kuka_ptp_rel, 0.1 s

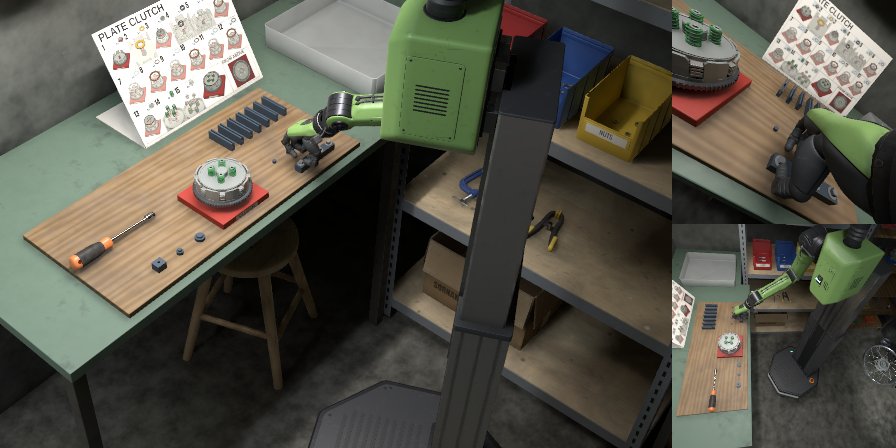R joints -18 25 96 -47 41, 374 -345 887, 0 0 -100, 89 -46 0, 12, tips 17 28 106, 18 66 108, 6 44 73, -10 40 65. Torso joints 929. Base. Camera -66 1321 2317, 15 -71 -69, -97 -24 4

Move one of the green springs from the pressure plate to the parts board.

PTP_REL {A1 -0.24, A2 0.36, A3 0.62, A4 -0.20, A5 -0.06}
GRIP(12.2)
